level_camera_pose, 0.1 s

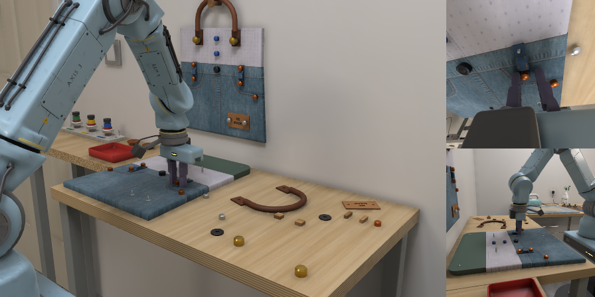R -117 360 1021, 0 100 0, 76 0 -65, 22. Camera 393, 0 27 96, 100 1 0
R471590505500600500576500435022

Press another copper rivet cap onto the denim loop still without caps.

R471591505500600500576500435022
